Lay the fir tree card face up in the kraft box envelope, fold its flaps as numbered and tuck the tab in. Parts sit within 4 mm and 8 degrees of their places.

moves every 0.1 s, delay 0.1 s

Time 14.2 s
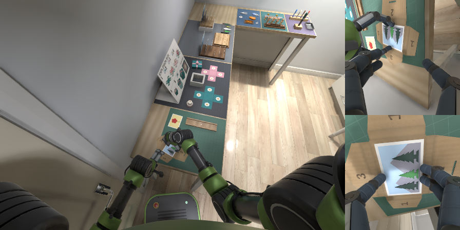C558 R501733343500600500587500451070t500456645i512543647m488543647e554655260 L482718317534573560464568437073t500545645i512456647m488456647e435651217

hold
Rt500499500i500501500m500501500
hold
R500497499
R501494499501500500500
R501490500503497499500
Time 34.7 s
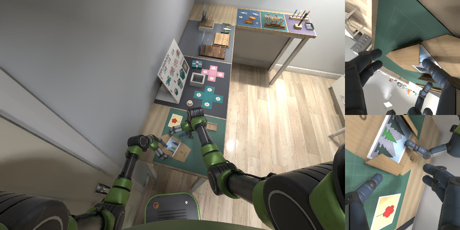C558 R513722356432573492427432492072t500455646i512544647m488544647e553653276 L492729333566572480488537592073t500545645i512456647m488456647e447655246

R543497467500525500500
R533496460500525500500
R523496455500524500500
R511499453500522500500
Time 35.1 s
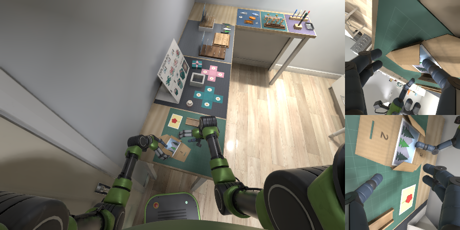C558 R524721348432573508428432509072t500455646i512544647m488544647e557655257 L492729333566572480488537592073t500545646i512456647m488456647e447655247

R503504456500518500500
R497511469500513500500
R495516483
R496516494
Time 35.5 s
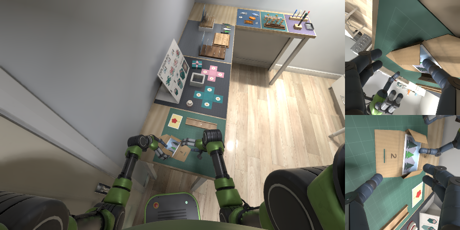C558 R526722336435573521430432522072t500455646i512544647m488544647e558655244 L492729333566572480488537592073t500546646i512456647m488456647e447655247

R498514499
Lt500510500
hold
hold
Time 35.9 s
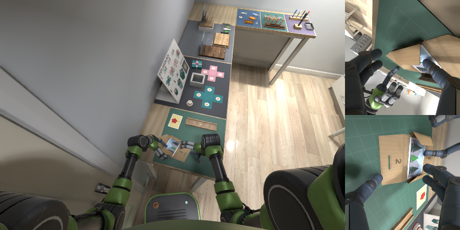C558 R525726335435573522431432524072t500455646i512544647m488544647e558655244 L492729333566572480488537592073t500546646i512456647m488456647e447655247

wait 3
R499502501
hold
R499502501500501500500
hold
Rt500498500 Lt500510499
hold
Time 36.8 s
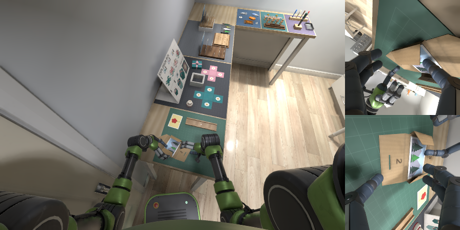C558 R525727336436573523431432524071t500456645i512544647m488544647e558655244 L492729333566572480488537592073t500546646i512456647m488456647e447655247

Rt500497500
R499501501 Lt500509500
R496501502
R493501504t500496500
R492501505
R493500504
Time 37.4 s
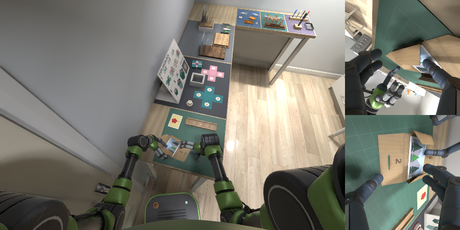C558 R524727336436573523431432524072t500455645i512544647m488544647e558655245 L492729333566572480488537592073t500546645i512456647m488456647e447655247

R495498503
R497495502
R497491502 Lt500509500
R497486502
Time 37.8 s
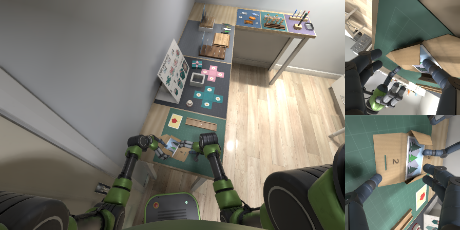C558 R523726337436574522431432524075t500452645i512544647m488544647e558655245 L492729333566572480488537592073t500546645i512456647m488456647e447655247

R495482503t500501500 Lt500509500
R493479504t500502500
R490478506t500503500
R486477508t500504500
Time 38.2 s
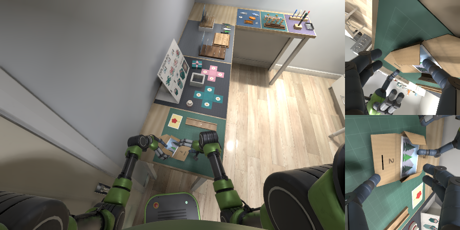C558 R522720337436573523431432524077t500450645i512544647m488544647e558655245 L492729333566572480488537592073t500546645i512456647m488456647e447655247

R482479511t500505500
R479481513t500506501
R476486514t500507501 Lt500508501
R475490514
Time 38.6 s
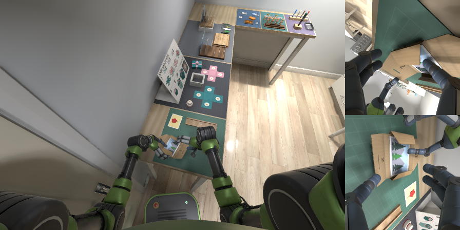C558 R517714340436574523430433524074t500454645i512544647m488544647e558655249 L492729333566572480488537592073t500546645i512456647m488456647e447655247

R474495514t500503500
R475499514
R477503513
R480506512t500498500 Lt500509500
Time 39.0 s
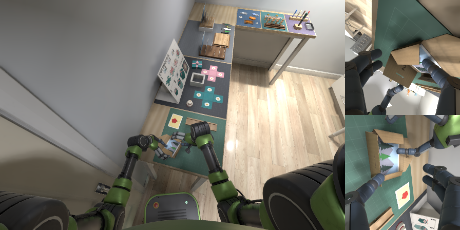C558 R509712344436573523431432524069t500458646i512544647m488544647e557655254 L492729333566572480488537592072t500545646i512456647m488456647e447655247

R483507510
R488509507500500501500t500497500 Lt500509499
R502512499501500504500t500497500
R516517491503500507500
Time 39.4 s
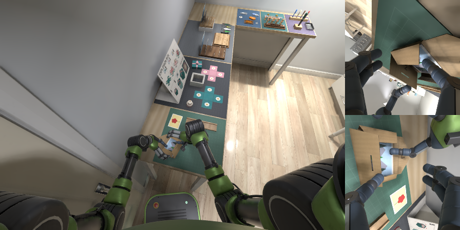C558 R504714347435573523431432524071t500456646i512544647m488544647e556655258 L492729333566572480488537592072t500545646i512456647m488456647e447655247

R525522482504500510500t500498500
R526524478504501511500
R518522477504501509500 Lt500510500
R509519480503500507500
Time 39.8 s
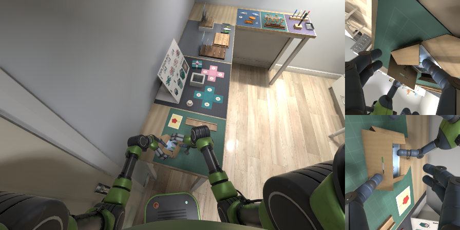C558 R511721343429565525438424522073t500454646i512544647m488544647e558655249 L492729333566572480488537592073t500545645i512456647m488456647e447655247

R500515486 Lt500509500
R495511493t500501500
R492507499
R490503503
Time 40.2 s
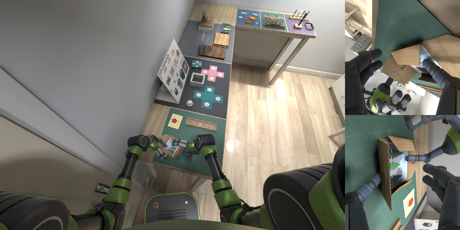C558 R511725338426561526442421520073t500454646i512544647m488544647e559655246 L492729333566572480488537592073t500546645i512456647m488456647e447655247

R492501504
R493500504
R495499503
R496497502
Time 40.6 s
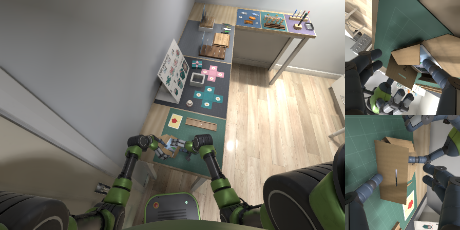C558 R509726339426562526442421520073t500454645i512544647m488544647e559655248 L492729333566572480488537592073t500546645i512456647m488456647e447655247

R497495502500500501500
R498494502501500502500
R498493502502500504500 Lt500508500
R498494502502500506500t500503500
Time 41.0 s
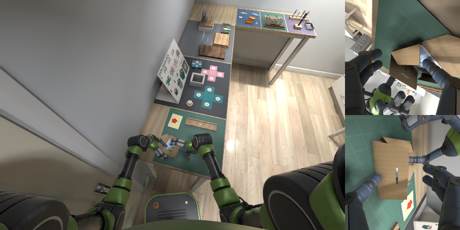C558 R509724340425561526442421520075t500452645i512544647m488544647e559655247 L492729333566572480488537592073t500546645i512456647m488456647e447655247

R498494502503500507500t500505500
R499495502503500508500 Lt500508501
R499496501503500509500t500506501
R498498502503500510500t500507501
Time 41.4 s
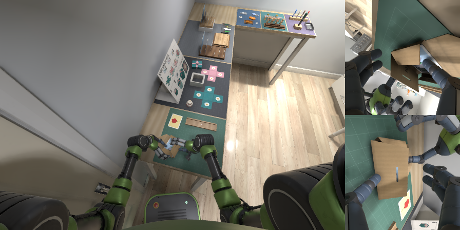C558 R508723340422556527448417519075t500452645i512544647m488544647e558655246 L492729333566572480488537592073t500546646i512456647m488456647e447655247

Lt500508500
R497500502502500505500
R499498501
R500496500t500504500
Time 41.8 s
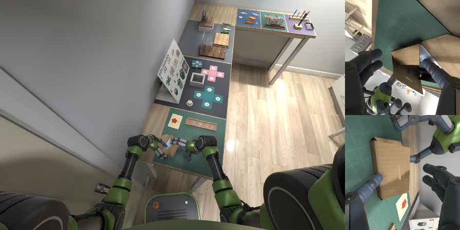C558 R508722340418549529454413517072t500455646i512544647m488544647e558655246 L492729333566572480488537592073t500545646i512456647m488456647e447655247

R502493499
R502492498
R501494499t500502499
R499497500t500500499
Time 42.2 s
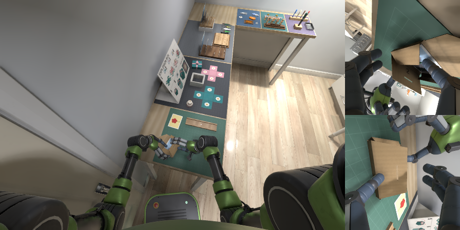C558 R509720340417549529454413516069t500458646i512544647m488544647e559655244 L492729333566572480488537592073t500545646i512456647m488456647e447655247

R497499502t500499499 Lt500508499
R495501503t500498500
R494502504t500498500
R493503504t500498500
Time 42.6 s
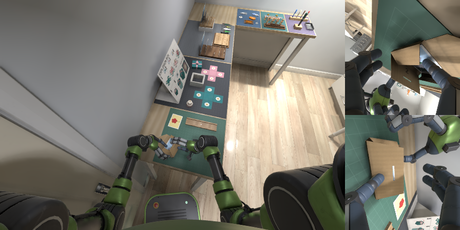C558 R508720340417548529454413516070t500457645i512544647m488544647e558655245 L492729333566572480488537592073t500546645i512456647m488456647e447655247

R493503504t500497500
R493503504
R495503503
R496503502t500498501
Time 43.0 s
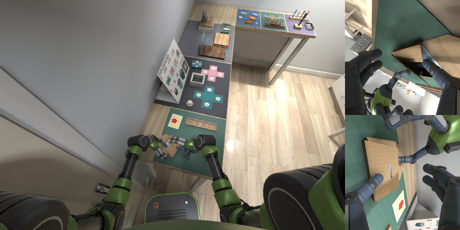C558 R506721342417548529454413516072t500455645i512544647m488544647e558655247 L492729333566572480488537592073t500546645i512456647m488456647e447655247

R497504501t500498501 Lt500508501
R498504501
hold
Lt500508500
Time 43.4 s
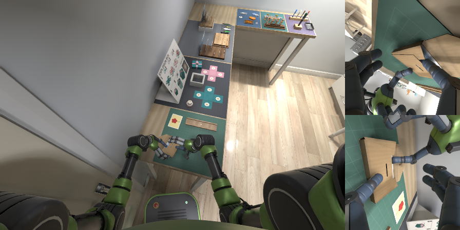C558 R505722342417548529454413516071t500456646i512544647m488544647e558655248 L492729333566572480488537592073t500546646i512456647m488456647e447655247

Rt500497500
R499501500t500496500
hold
Rt500495500
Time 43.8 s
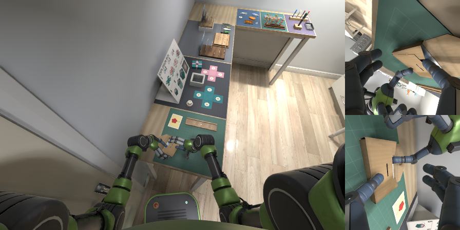C558 R505722342418549529454413516071t500456646i512544647m488544647e558655248 L492729333566572480488537592073t500546646i512456647m488456647e447655247

hold
hold
Rt500494499 Lt500497500i500506500m500506500
Lt500489500i500512500m500512500
R500502499 Lt500488500i500512500m500512500
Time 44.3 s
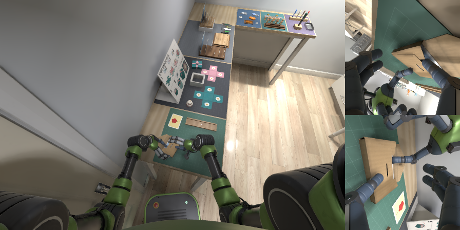C558 R505722342417549529454413516071t500456645i512544647m488544647e558655248 L492729333566572480488537592065t500543645i512461647m488461647e447655247

Rt500494500 Lt500492500i500512500m500512500
Lt500503500i500512500m500512500
Rt500493500 Li500512500m500512500
Lt500496499i500501499m500501499
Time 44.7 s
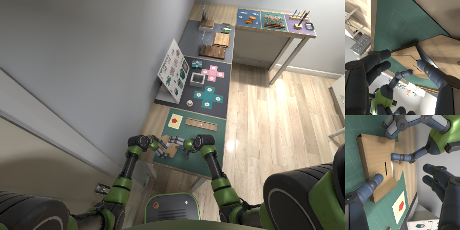C558 R505722342418549529454413516071t500456645i512544647m488544647e558655247 L492730333566572479488538592044t500536645i512475647m488475647e447655247

Lt500493499i500498499m500498499
R500502499t500493500 Lt500490499i500500499m500500499
Rt500492500 Lt500492500
Lt500493500
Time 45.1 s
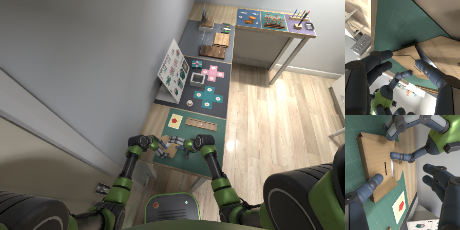C558 R505722342418549529454413516071t500456645i512544647m488544647e559655247 L492730332566572479488538591037t500530644i512475646m488475646e448655247

Lt500494500i500502500m500502500
Lt500496499i500502499m500502499
Lt500495499i500503500m500503500
Li500503499m500503499
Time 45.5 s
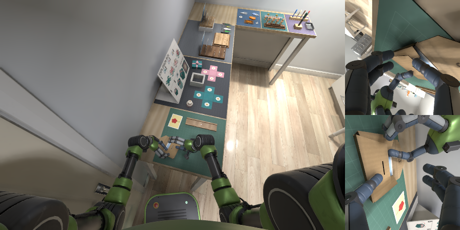C558 R505722342418549529454413516072t500455645i512544647m488544647e558655247 L492731332566572478488539591031t500526644i512478645m488478645e447655247

Lt500495499
Rt500492501 Lt500495498i500502499m500502499
Lt500494498i500502499m500502499
Lt500494498i500503500m500503500
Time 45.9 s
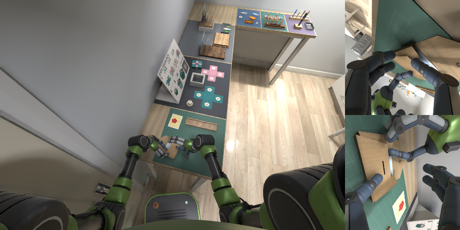C558 R505722342418549529454413516072t500455646i512544647m488544647e558655247 L492731332566572478488539591026t500523643i512480644m488480644e447655247

Li500503500m500503500
Lt500494498
Rt500492499 Lt500493498i500502499m500502499
Lt500493498i500502499m500502499
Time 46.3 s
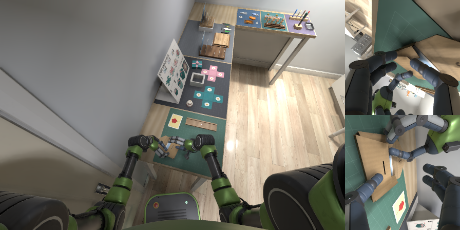C558 R505721342418549529454413517072t500455646i512544647m488544647e558655247 L492731332566572478488539591021t500521643i512483644m488483644e447655247

Lt500493498i500502499m500502499
Lt500493497i500502499m500502499
Lt500493497i500503499m500503499
Lt500493497
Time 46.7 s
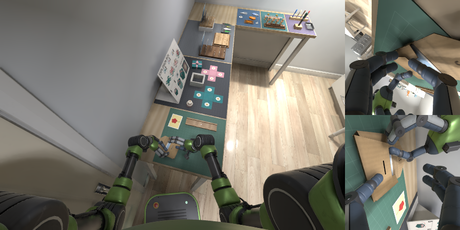C558 R505722342418549529454413517071t500456646i512544647m488544647e558655247 L492731332566572478488539591016t500518642i512485643m488485643e447655247

Rt500491500 Lt500494498
Rt500490500
Lt500496499i500499500m500499500
Lt500497500i500499501m500499501
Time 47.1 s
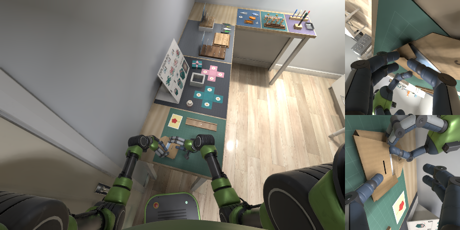C558 R505722342418549529454413517071t500456646i512544647m488544647e558655247 L492731332566572478488539591013t500517641i512487643m488487643e447655247

Rt500490499 Lt500498500i500498501m500498501
Rt500490499
Rt500490499 Lt500498499
Lt500499499i500498500m500498500
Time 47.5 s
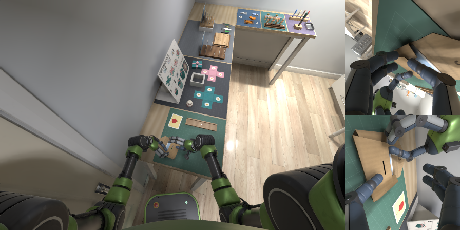C558 R505722342418549529454413517072t500455645i512544647m488544647e559655247 L492731332566572478488539591016t500517642i512485644m488485644e448655247

Rt500490500
hold
Lt500497499i500501500m500501500
Lt500495498i500503499m500503499
Rt500490500
hold
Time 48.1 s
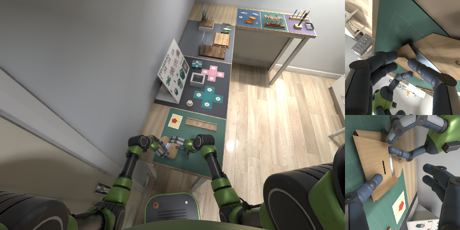C558 R505721342418549529454413516072t500455645i512544647m488544647e558655247 L492731332566572478488539591015t500517642i512485643m488485643e448655247

Rt500489500 Lt500496499
Li500500501m500500501
Lt500497499i500499501m500499501
hold
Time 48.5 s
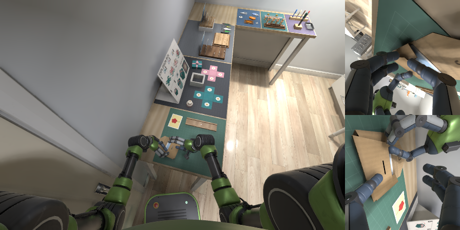C558 R505721342418549529454413517072t500455645i512544647m488544647e558655247 L492731332566572478488539591014t500517642i512486643m488486643e448655247

Lt500498499i500499500m500499500
Lt500499499i500498500m500498500
Lt500499500
hold
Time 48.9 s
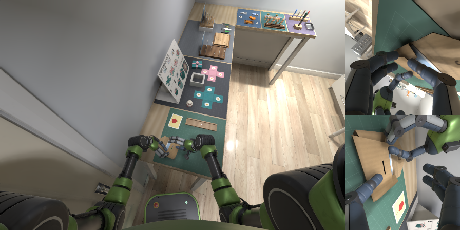C558 R505721342418549529454413516072t500455645i512544647m488544647e558655247 L492731332566572478488539591016t500518642i512485644m488485644e448655247

Lt500497499i500501500m500501500
L500497499t500496499
L501491498
R499502498502499500500 L498486496501500501500
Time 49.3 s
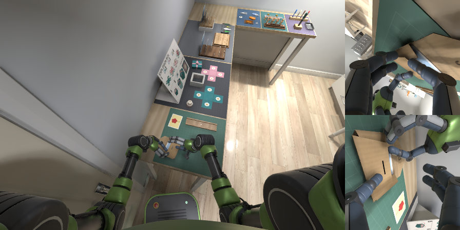C558 R505721342418549529454413516072t500455646i512544647m488544647e558655247 L492731332566572478488539591016t500518642i512485644m488485644e447655247

R498502496506494498500 L490486495501500505500t500497498
R497503494510487496500 L481490494502500510500t500490497i500506499m500506499
R496503491516480494500 L475493494503499513500t500491497
R496503488520475492500 L473495494502497514500t500494499i500505500m500505500
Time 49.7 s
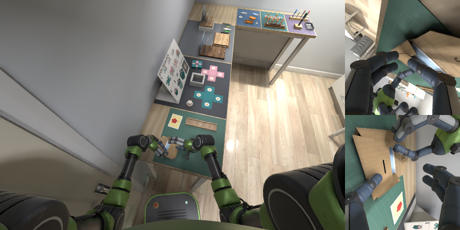C558 R505721341417549526451413508074t500453646i512544647m488544647e559655246 L489727331562576479486537592008t500513641i512488643m488488643e447655243

R497504486525470491500 L475495496500490514500t500509505i500492504m500492504
R498505484527467490500 L477495498498482514500
R499506484528464489500t500492500 L480495501496472514500t500509504
R501507484528464489500 L482496506495464513500
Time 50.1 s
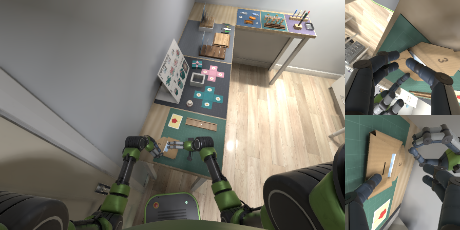C558 R504722337416552512447421470074t500453646i512544647m488544647e560655244 L481726330552584485470534589018t500518645i512483646m488483646e446655238

R502508485527466489500t500493499 L484496513494459511500i500498500m500498500
R503508487525469490500t500494499 L487497522493456509500
R504508489522473491500 L491498532492455507500
R504507492517479493500t500495500 L496499539491454504500
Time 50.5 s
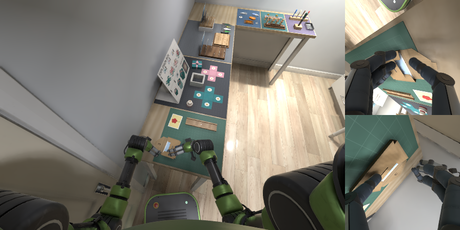C558 R504724332420560499456441432075t500452645i512544647m488544647e561654241 L476725334545589499432534565023t500520645i512481647m488481647e446655241

R502507494511486495500 L500500545490454502500
R501506496t500496500 L503501547489455500500
R499506496t500496500 L504503547487457499500
R499507496t500496500 L503506543486460497500
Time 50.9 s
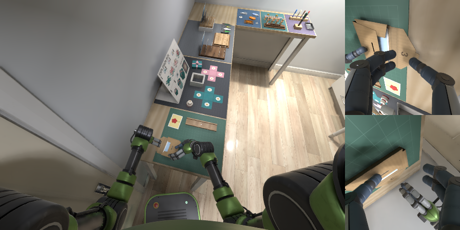C558 R505725331424565495465452420074t500453646i512544647m488544647e561654240 L476725348541591510410538522023t500520645i512480647m488480647e450654258

R498507496t500496500 L502509535486465494500
Rt500496500 L501511525488472493500
Rt500496500 L501512514491481495500
R498506495 L501511506495489497500
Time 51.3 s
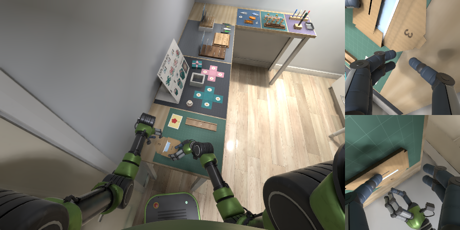C558 R505726331424565496465454419073t500454645i512544647m488544647e561654239 L476728358542590513412543483023t500520645i512480647m488480647e452651273

L500510501497494499500
L500508500
R498506495497499501500 L500505500
L500502500
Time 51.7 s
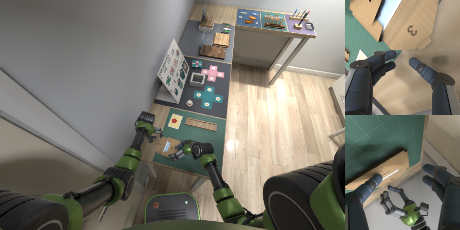C558 R505726331424565496465454418073t500454645i512544647m488544647e561654239 L477731360542590512414544475023t500520645i512480647m488480647e453650276

Rt500496501
hold
hold
Rt500496501
hold
hold
L499500500
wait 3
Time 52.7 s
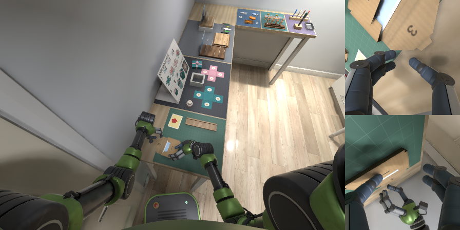C558 R505726331424565496465454418072t500455646i512544647m488544647e561654239 L477732360542590512414544474023t500520645i512480647m488480647e453650276

L503492496500498500500
L508485493500494500500
L516485485500491500500
L522490481500489500500
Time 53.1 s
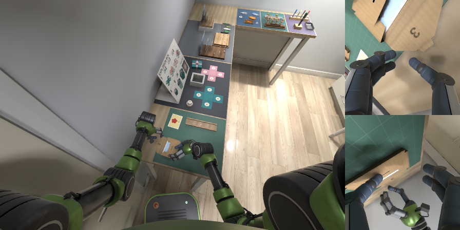C558 R505726331424565496465454418072t500455646i512544647m488544647e561654239 L479729358542590514415544471023t500520645i512480647m488480647e453651273

L523500480500489500500
L519508484500491500500
L512512489500494500500
R498506496t500496500 L506512494
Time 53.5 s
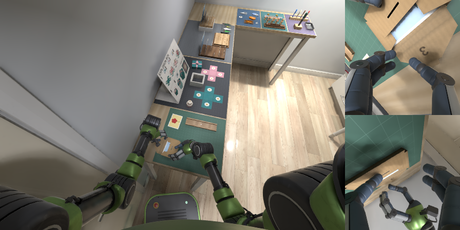C558 R505726331424565496465454418072t500455646i512544647m488544647e561654239 L485730353539590519418544462023t500520645i512480647m488480647e454652269

R497506496 L502508498
R496506496
R495505497
R494505497
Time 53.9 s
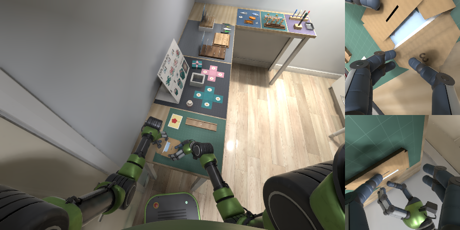C558 R504726331424565496465454418073t500454645i512544647m488544647e561654239 L485732353539590519419544461022t500520645i512480647m488480647e454652269

R494505498
R494505498 Lt500502501
hold
hold
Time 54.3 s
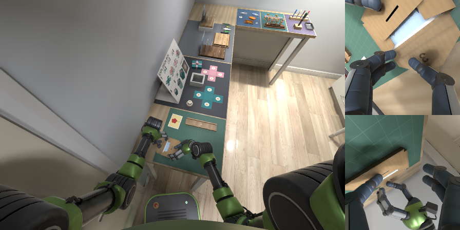C558 R503726331424565496465454419072t500455645i512544647m488544647e561654240 L485732353539590519419543461022t500519645i512480647m488480647e454652269

hold
Lt500503501
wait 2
R497503498 L500503499
R497502498
R497500499 Lt500504502
hold
R498500499t500496501
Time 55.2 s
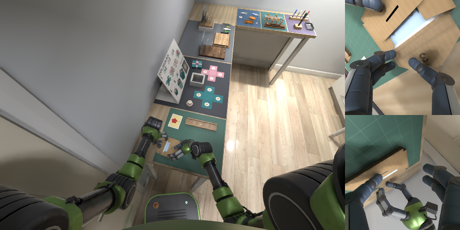C558 R503726331424565495465453419073t500454645i512544647m488544647e561654240 L486732353539590519419543461022t500519645i512480647m488480647e454652269

hold
Lt500505502
hold
R499501500t500498500 Lt500506502
hold
R499501500499501501500 L500504499
R499500501495504502500t500499499
